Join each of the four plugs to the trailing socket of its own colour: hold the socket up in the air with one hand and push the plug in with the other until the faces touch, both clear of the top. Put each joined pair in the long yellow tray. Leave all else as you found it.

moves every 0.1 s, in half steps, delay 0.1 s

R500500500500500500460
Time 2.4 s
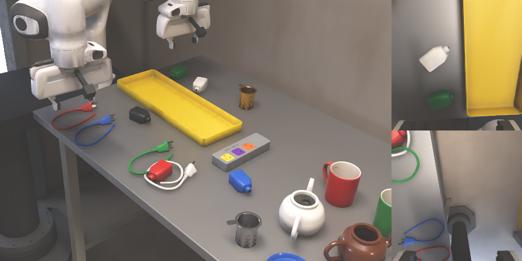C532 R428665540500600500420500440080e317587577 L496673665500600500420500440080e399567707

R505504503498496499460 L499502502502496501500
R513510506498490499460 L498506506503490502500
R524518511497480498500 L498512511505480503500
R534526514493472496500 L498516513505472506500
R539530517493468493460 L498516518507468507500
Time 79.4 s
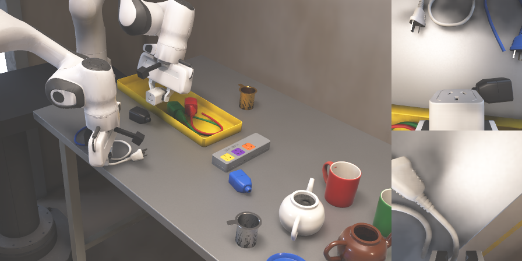C532 R447712544505600499490500400018e336617569 L479689598477594476427500569042e435572687

R500520500
R502510501
R503504502500496500500
R504502501500490500500
R506500499500490500500
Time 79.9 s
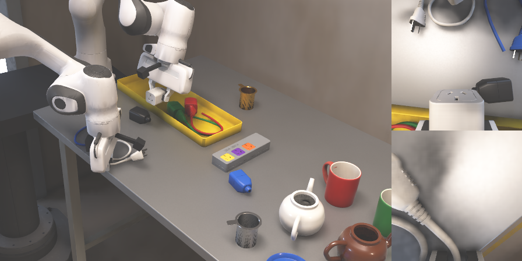C532 R447715544505600499494500400018e337620569 L479689598477594476427500569042e435572687

R506500502500490500500
R505500503500488500500
R506500502500488500500
R506500499500490500500
R506500502500490500500
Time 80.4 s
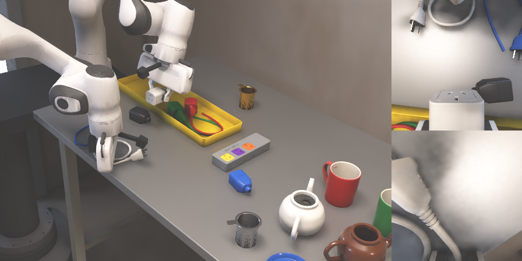C532 R449716545505600500505500400018e337622569 L479689598477594476427500569042e435572687

R506500502501490498500
R506500502501490498500
R504500501500490500500
R507500504500490500500
R508500503500490500500
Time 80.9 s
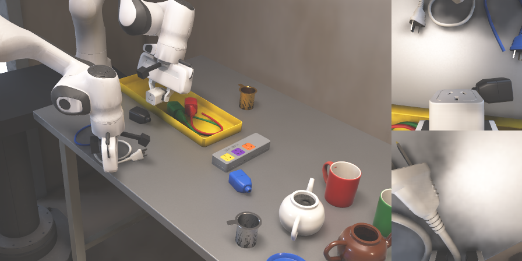C532 R451715545505600501515500401018e338624568 L479689598477594476427500569042e435572687

R506500502500490500500
R504500501500488500500
R504500501500488500500
R507500500500490500500
R506500502500490500500
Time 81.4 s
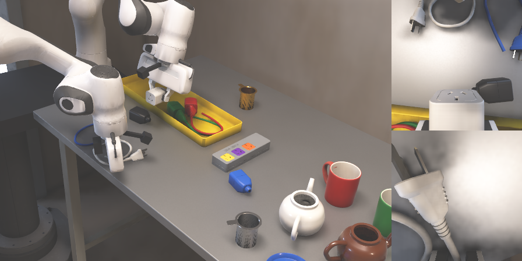C532 R452715545505600501525500403018e339626568 L479689598477594476427500569042e435572687

R505502503500490500500
R506500502500490500500
R508500503500490500500
R506500502500490500500
R505500503500488500500
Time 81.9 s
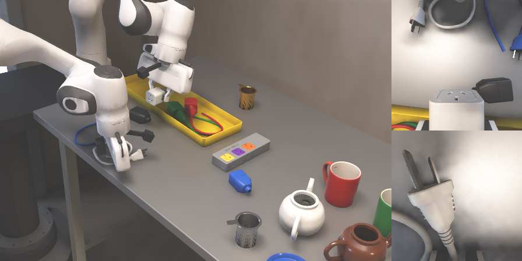C532 R454715546505600502535500406018e339629568 L479689598477594476427500569042e435572687

R506500502500488500500
R508500503500490500500
R507500504501490498500
R505500506501490498500
R507500504500490500500
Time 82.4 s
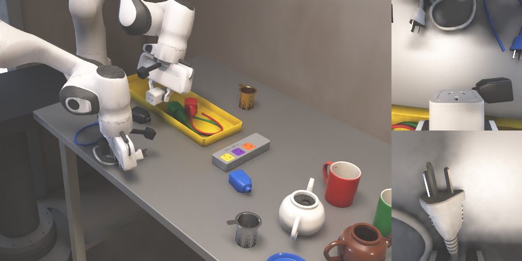C532 R456715547505600503545500411018e340631568 L479689598477594476427500569042e435572687

R508502506500490500500
R508500506499490497500
R507500504501490498500
R507502504501490498500
R507500504502490497500
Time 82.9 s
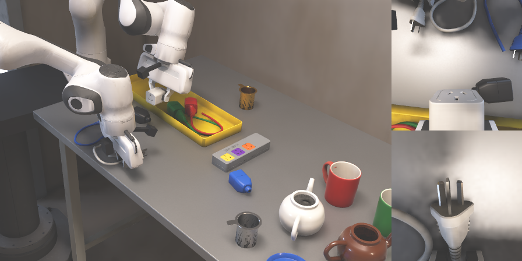C532 R458716548506600504554500416018e341634569 L479689598477594476427500569042e435572687

R507498504503492495500
R507500504508496488500
R507500504513498480500
R507498504517500475500
R508498506519500476500
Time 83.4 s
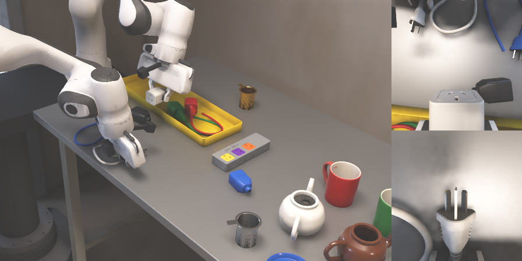C532 R460715550519597513557500418018e338630564 L479689598477594476427500569042e435572687

R507498504515500481500
R503498502510502485500
hold
hold
hold
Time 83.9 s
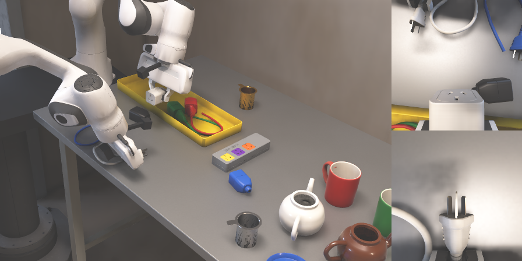C532 R460715550529593520557500418018e336628560 L479689598477594476427500569042e435572687

hold
R500500500500500500482
hold
hold
hold
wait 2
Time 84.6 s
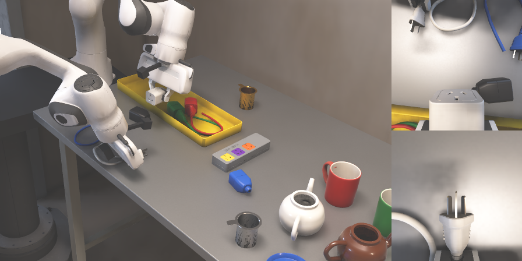C532 R460715550529593520557500418010e336628560 L479689598477594476427500569042e435572687

R500492500
R500476500
R496452499500498500500
R487432498500494500500
R469424496500490500500 L492500490
R447430493502484501500 L480500477
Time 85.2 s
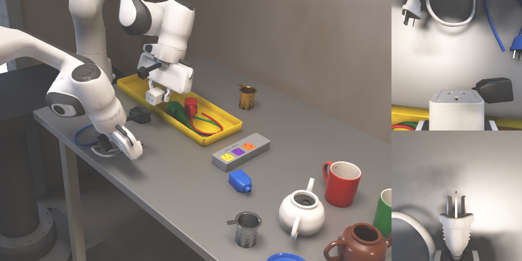C532 R458703550529593520559499419010e331617559 L479689598477594476427500569042e435572687

R429442490502478501500 L461498454500498500500e501504484
R422452490502476501500 L445498436500496500500e506508477
R436462502502476501500 L435500425501496498500e512512475
R464472517503482502500 L435500425498496499500e515514471
R488484528502488504500 L445502436498496499500
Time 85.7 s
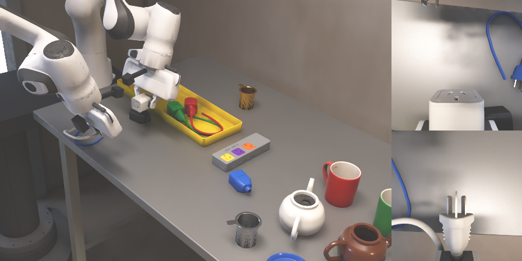C532 R441689550525593526574499433010e318601555 L465688583478595476425499566042e438574682

R506494526 L462500452
R513500521500498500500 L479500474499498502500e517510492
R508502510 L492500490
hold
R500498500 L498500499
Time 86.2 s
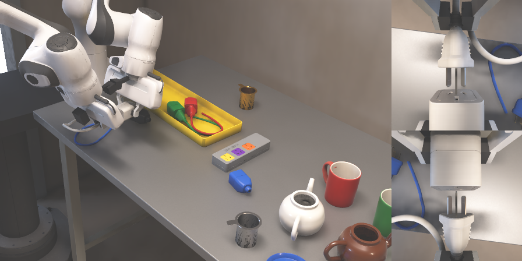C532 R442688555523593527576500435010e319601557 L458688574479595475424500565042e440576679

hold
hold
R500500500501500503500
R499502502
R499502502501500503500
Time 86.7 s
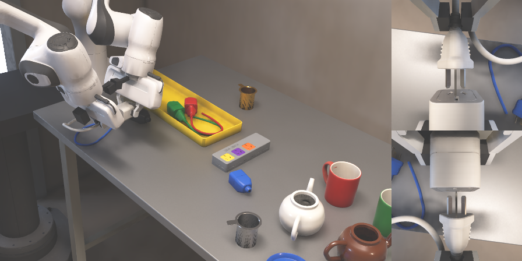C532 R442688555522594528576501435010e320602557 L458689573479595475424500565042e441576679

R501502503
R504500505
R504500508
R508498510
R511500512
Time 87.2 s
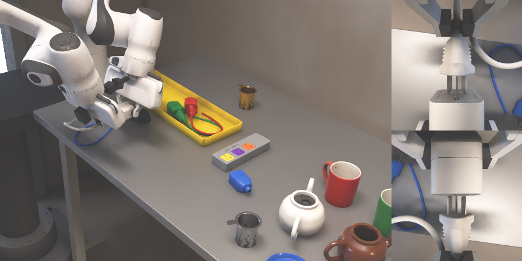C532 R443688556521594528576502435010e321602557 L458689574479594475424500565042e441576679

R513500516 L498500496
R514498519 L493500493
R513496523503498499500 L490498490
R515496525 L486498488
R516496526 L485500487
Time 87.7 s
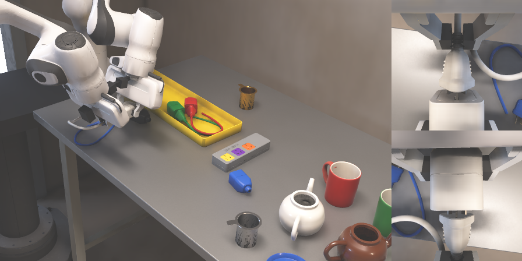C532 R445688558521594528576503435010e322604558 L458688573479595475423499564042e441576679

R516494530 L483502486
R515494532
R513496531502496497500 L480500487
R513496531
hold
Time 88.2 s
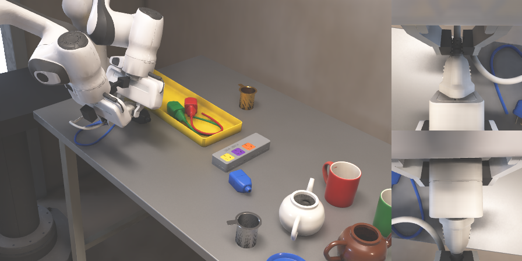C532 R446688559521594528576502435010e323604558 L458688573479595475423499564042e441576679

hold
R511494527
R514494529 L481502485
hold
R513494531
L479500485
hold
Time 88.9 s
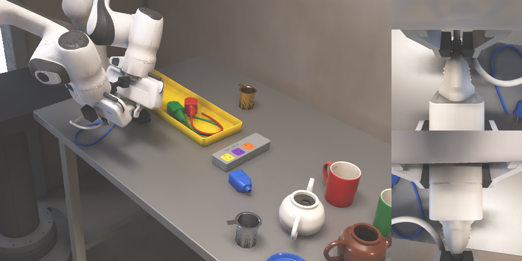C532 R446688559520594528576502435010e323604558 L458688573479595475423499564042e441577679

hold
R509496526 L483500489
R502498516501500498500 L491502496
R497500508 L494500501
R496500499 L501500506
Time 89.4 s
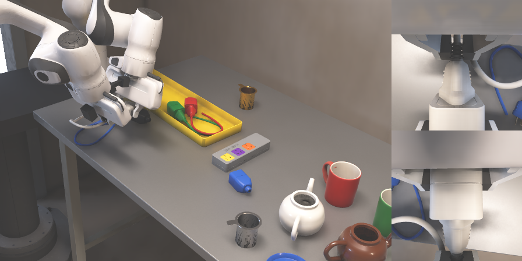C532 R446688559521594528576502435010e323604559 L457688573479595475424500564042e441576679

R495502494 L504500505
hold
hold
R500500500500500500500
hold
hold
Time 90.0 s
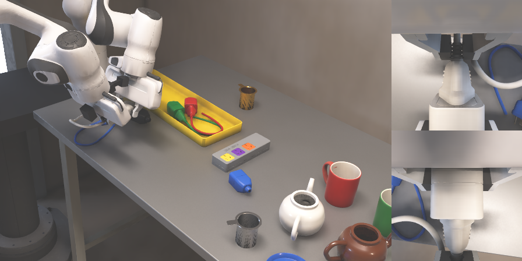C532 R446688560521593528576502435010e323604558 L457689574478595475424500565042e441576679

hold
hold
R500500500
hold
hold
hold
R498500499500500500510
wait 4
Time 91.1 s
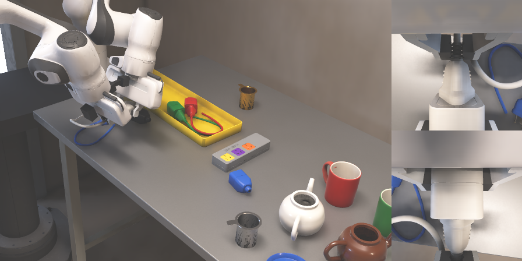C532 R446688560521593528576502435020e323604558 L458689574479595475424500565042e441576679

hold
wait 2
R499494497
R493476488
R486454485499502502500 L501500503500502500500
R479436503500506500500 L502500511500508500500
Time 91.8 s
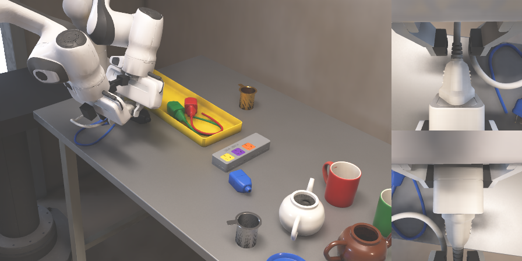C532 R445685558521594528576502435020e320601559 L458689574479595475424500565042e441576679

R474440535500508500500 L506500523500516500500
R470466569498514499500 L508498534500524500500
R470498593498518499508 L511500544500530500500
R469524602500518500500 L512500549501534498500
R473544590500516500500 L512500549503536499500e486490517
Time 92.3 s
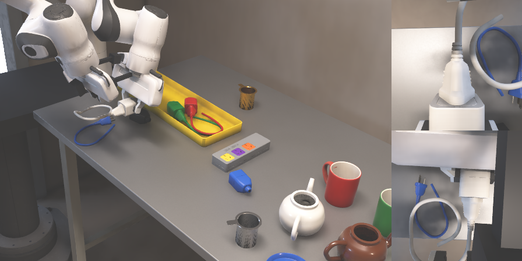C532 R438676575526594524567501426020e313588568 L460689583475595480440500580042e440574684

R475568575500514500500 L511500548503536499500e483490515
R481580567500510500500 L512500549503534499500e481490514
R484584559500508500500 L513500552500534500500
R486576549498508499500 L512500549500536500500
R486562534500506500500 L514500551503536499500
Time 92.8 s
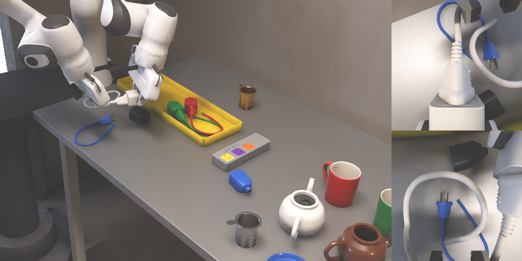C532 R432695594529593521558500419028e319591574 L463689596471595490470501595042e435572688

R489542519500504500500 L516498552503536499500
R493520503500504500500 L517498553500536500500
L516498555502538501500
R498502489 L516498555503540499500
L513498555504540498500
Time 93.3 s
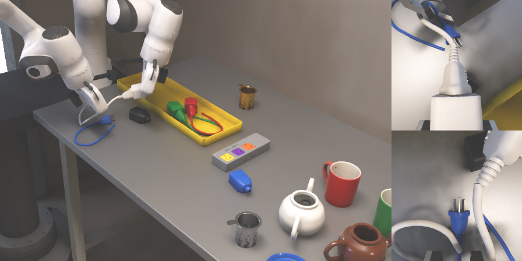C532 R431702599530593520557500418027e321592575 L467689610471596499503501600042e426569689

L513498555504540498500
L513498555503540499500e461496490
L512500554503538499500e464498492
L512500549501536498500
L513498548501536498500
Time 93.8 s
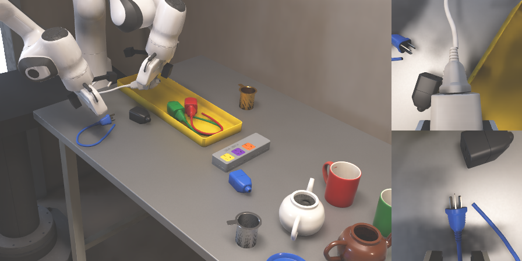C532 R430702598530593520556500417028e321592574 L471690624475596510538500592042e415568686

L512502549501534498500
L512512549499534497500
L511530544501530498500
L510556528501520498500
L505574513
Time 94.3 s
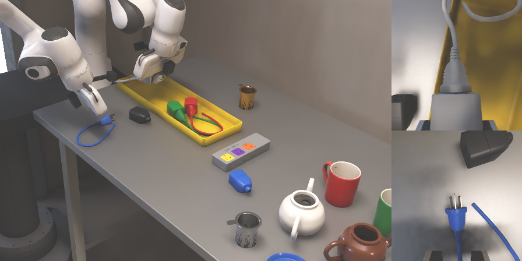C532 R430702598530593520556500417028e321592575 L474694637480596517565500576042e417568687

L501570503498502499500e629516549
L499558497e603524536
L498546496e573522518
L498534499498500499510
L498520499498500499509
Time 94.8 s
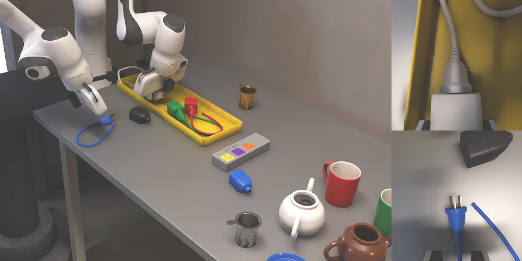C532 R431702598530593520556500417028e321592575 L474710638480596518567500574042e442573695

L498510499
hold
hold
hold
hold
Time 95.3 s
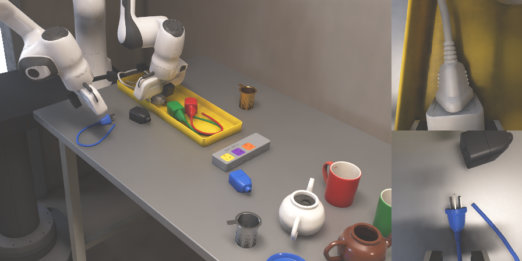C532 R431702598530593520556500417028e321592575 L474712638481597518567500574051e444574695

hold
L500500500500500500460
L500500500500500500460
L500500500500500500460
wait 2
L500500500500500500490
L503496499498500499490
L507484497496500495490
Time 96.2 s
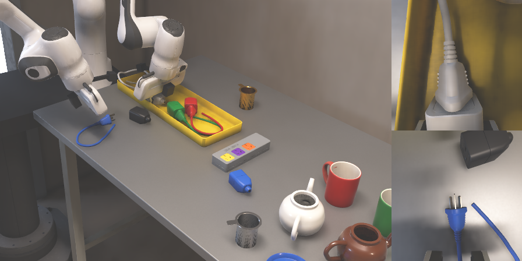C532 R431702598530593520556500417028e321592575 L474712638481597517567500574043e443574695

L511470495494500491500
L514460490491500489500
L521462487489500488500
L528472480489498488500
L535480473491498489500
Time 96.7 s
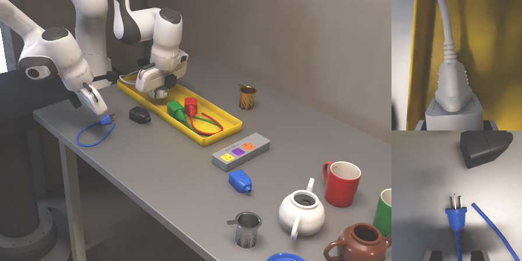C532 R430702598530593520556500417028e321592574 L478704635490599509567500574043e429569692

L540490469494496491500
L539496468495496494500e549514517
L534500475493498496500
L522500481496498495500
L511500491
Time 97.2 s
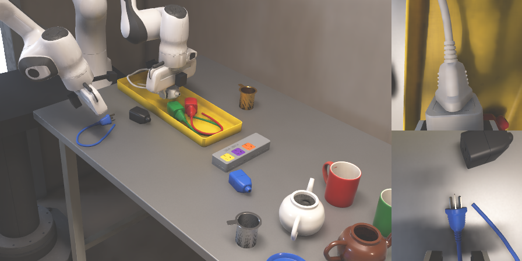C532 R430702598530593520556500417028e321592575 L488702628497600503565500576043e439572695

L502500497498500499500
hold
L500500500
hold
hold
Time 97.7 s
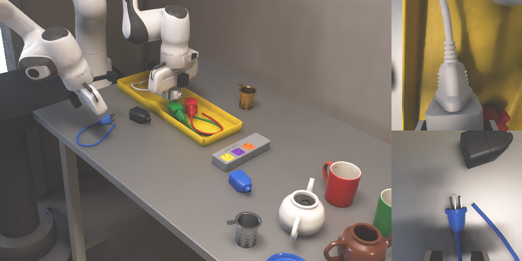C532 R431702598530593520556500417028e321592575 L489702627498600502564500577043e439572695

hold
L487504508500504500500
L474508516501508498500
L468508519501510498500
L466510518501510498500
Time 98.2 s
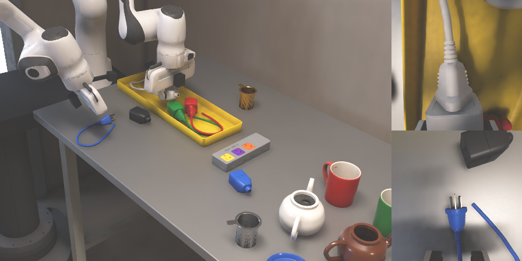C532 R431702598530593520556500417028e321592574 L484703629499600503568499573043e435571694

L465512520501510498500
L467512521501508498500
L472514517503508502500
L479518513505506503500
L490520508505504506500e530508509
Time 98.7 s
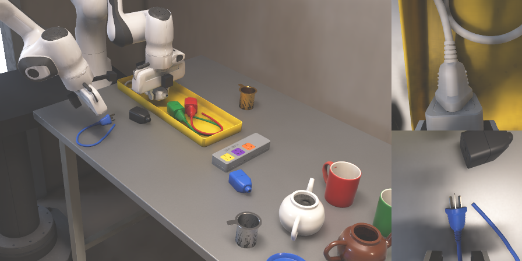C532 R431702598530593520556500417028e321592575 L476707634499600505573497568043e431570693

L494518505507502507500e539512510
L498518503507500507500e541512511
L498516503505500506510
L499512502504500505507
L500506500
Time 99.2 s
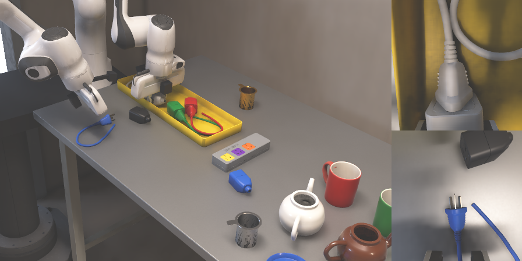C532 R430702598530593520556500417028e321592575 L475712635493599510574498568049e441573695

L500502500502500501500
hold
hold
hold
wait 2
R503518499500494500500 L500480500
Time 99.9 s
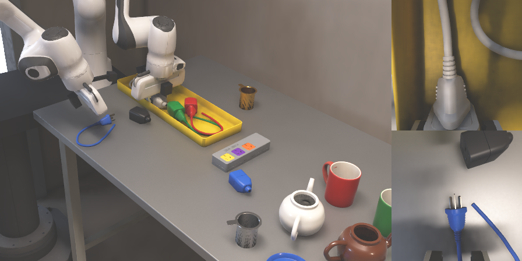C532 R431702598530593520556500417028e321592575 L475712635493599511574498568050e441573695

R504534498500490500500 L502458497500500500530
R499542497500490500500 L511440483498502499500
R502538497500492500500 L520434467497504498500
R500534500 L530452445495504497500e483498489
R501528498500500500472 L539476425493504493500e593516541
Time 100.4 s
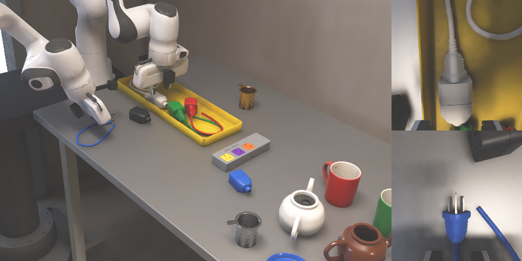C532 R431712597528593522562501422028e326599572 L479698627496600508575498566062e424569689

R507518504 L555500423490504493500e631532543
R497510501 L551502411490508493500e614542514
R499502497 L551508411490508493500e592544490
R501502503500498500500 L554510413488506492500
L550506408490506490500
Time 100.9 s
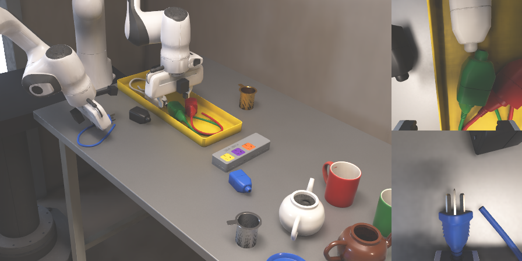C532 R431714597528593522562500422010e327600571 L493698604502600500579499561080e453579692

R500502500 L552506410490506490500e555548465
L552506410488506492500e548548462
L552506410487506491500e544550460
L552508410487508491500e538552458
R500500500 L552506410488508492500e535554456
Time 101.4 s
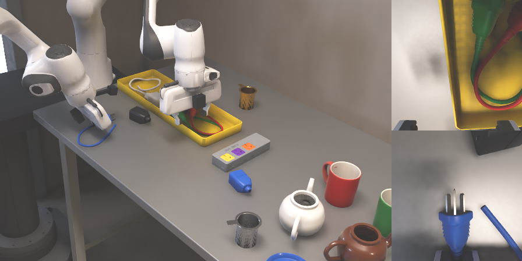C532 R431714597528593522562500422010e327600571 L507699580508599489583499556080e466593681

R500488500 L552506410488506492500e531558454
R500470500 L552506410487506491500e536568462
R495446497500502500500 L551506411487506491500e534574460
R487430494500504500500 L554508411488506492500e526578455
R469424481500508500500 L550506408488506492500e521586451
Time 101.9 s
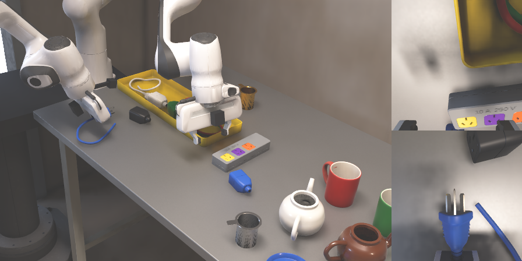C532 R430704596529593522561500421010e321593572 L522700555513597479586500551080e475612669

R454430476500512500500 L552506410487506491500e508586445
R444442472502516501500 L550508416487506491500
R443454471501516503500 L543506418488506492500
R454468476501512503500 L536508437490504493500
R468480483499508502500 L522506457493502496500
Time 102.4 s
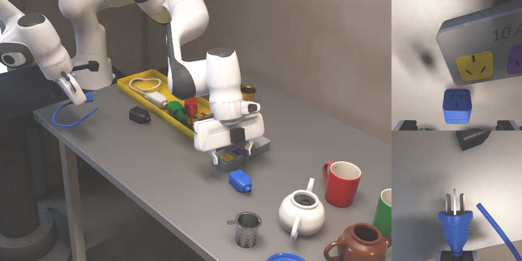C532 R416689590531593518550500413010e305579576 L534701533516594469589500546080e473635654

R482490490 L513504477
R493496496500502500500 L504504491
hold
R500500500
L498502499498500499500
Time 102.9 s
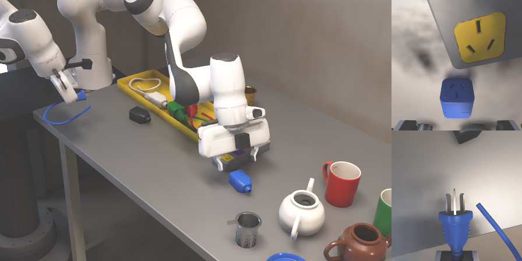C532 R414688588532593517548500412010e303578577 L536701530517593467589500546080e471639650

L500500500
hold
L500502500
L498516499
L498534499500498500500
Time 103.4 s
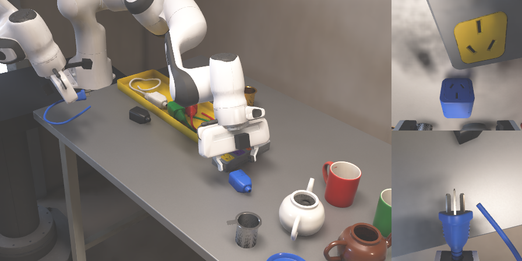C532 R414688589532593517548500412010e303578577 L536702530517593467589500546080e471639650

L499544502
L502540501500498500500
L502534501
L498532499
L500520500
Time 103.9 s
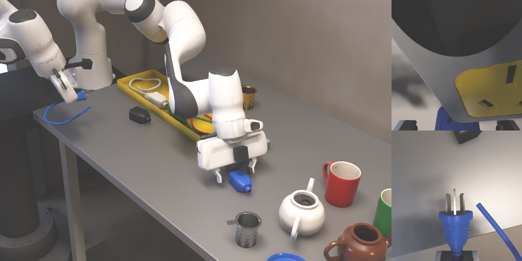C532 R414688588532593517548500412010e303578577 L536713530517593467588500547080e470646649

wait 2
L500500500500500500460
L500500500500500500460
L499500502500500500460
hold
L500500500
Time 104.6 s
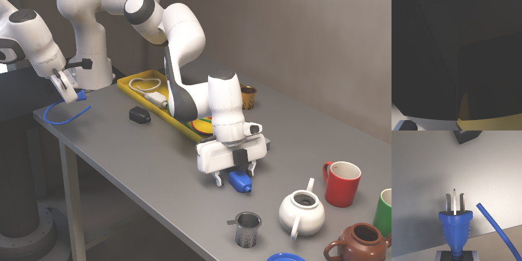C532 R414688588532593517548500412010e303578577 L536714531518593467588500547074e470646649

L499500497500500500460
L498500499500500500460
L500500500500500500490
L502500501500500500490
L500500500500500500490
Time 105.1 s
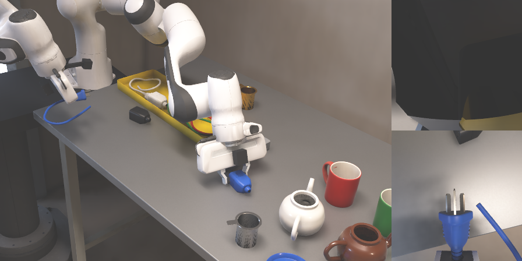C532 R414688588532593517548500412010e303578577 L536714530518593467588500547042e470646649

hold
L489494495
L472488488
L441488479500496500500
L419494474500492500500e503472507
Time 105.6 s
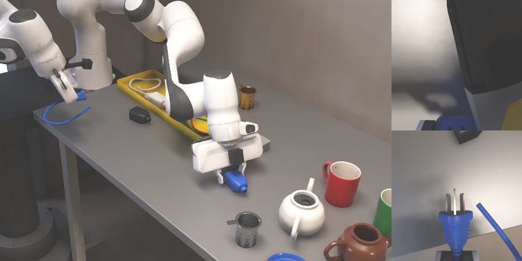C532 R414688588532593517548500412010e303578577 L529712528518593467587500549042e470642649

L411500481500484500500e503472507
L421500495500474500500e503466509
L438498509500466500500e504464512
L454500517501464503500e505472513
L464500521501464503500e502474511
